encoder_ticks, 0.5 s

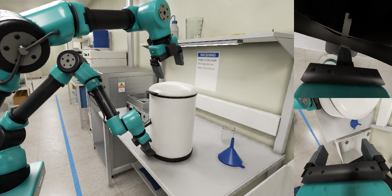R joints -26 30 61 -21 73 -77, 701 -126 483, 40 13 -91, 89 18 42, 94. L joints -22 45 112 -79 32 101, 668 27 63, 41 9 -91, 20 -98 0, 0. Camera 394 -678 539, 35 90 -27, 93 -36 0
1750,2392,2737,1810,2881,1177,94,1801,2564,3318,1149,2410,3199,0

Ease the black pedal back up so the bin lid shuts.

1750,2392,2736,1810,2881,1177,94,1772,2495,3391,1166,2420,3210,48
